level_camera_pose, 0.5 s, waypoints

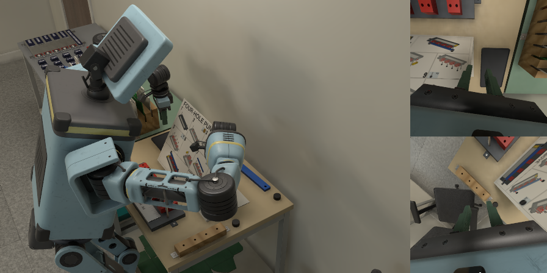R -14 1059 1133, -17 98 -12, 5 13 99, 36. L -218 1097 1593, 0 100 0, -32 0 95, 30. Base. Camera 1280, -2 60 80, 100 4 0
R497765533483598488505513599036 L446774648500600500468500595030 B500500500

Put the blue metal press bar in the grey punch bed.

R498753563456590493545529584036 L446774648501600500468500595030
